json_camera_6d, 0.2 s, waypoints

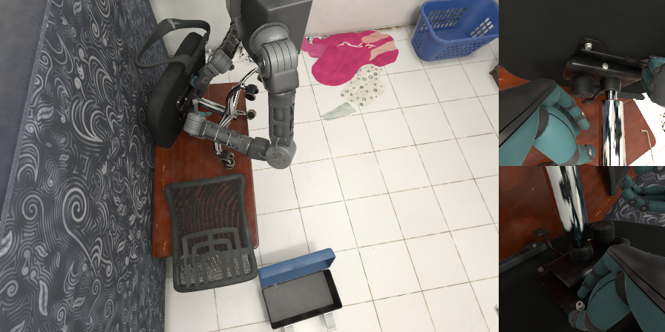R -256 -416 1374, -59 -41 70, -35 91 24, 10, tips 15 29 124, 15 65 125, 6 44 74, -10 40 66. L -200 -238 1331, 53 -33 78, 83 -3 -56, 22, tips 15 -29 124, 21 -66 126, 4 -66 125, -12 -66 122. Base. Camera 1839, 1 -34 -94
{"right": {"position": [-0.256, -0.416, 1.374], "rotation": [0.731, 0.101, 0.675, -0.348, 0.906, 0.241], "gripper": 0.010, "thumb": [0.015, 0.029, 0.124], "index": [0.015, 0.065, 0.125], "middle": [0.006, 0.044, 0.074], "ring": [-0.010, 0.040, 0.066]}, "left": {"position": [-0.200, -0.238, 1.331], "rotation": [-0.206, -0.944, -0.258, 0.825, -0.026, -0.564], "gripper": 0.022, "thumb": [0.015, -0.029, 0.124], "index": [0.021, -0.066, 0.126], "middle": [0.004, -0.066, 0.125], "ring": [-0.012, -0.066, 0.122]}, "base": [0.000, 0.000, 0.000]}

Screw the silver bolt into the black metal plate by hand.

{"right": {"position": [-0.257, -0.417, 1.372], "rotation": [0.779, -0.015, 0.627, -0.321, 0.850, 0.418], "gripper": 0.010, "thumb": [0.015, 0.029, 0.124], "index": [0.015, 0.065, 0.125], "middle": [0.006, 0.043, 0.074], "ring": [-0.010, 0.040, 0.066]}, "left": {"position": [-0.201, -0.239, 1.331], "rotation": [-0.206, -0.944, -0.259, 0.826, -0.026, -0.563], "gripper": 0.022, "thumb": [0.015, -0.028, 0.124], "index": [0.021, -0.066, 0.126], "middle": [0.004, -0.066, 0.124], "ring": [-0.012, -0.066, 0.122]}, "base": [0.000, 0.000, 0.000]}
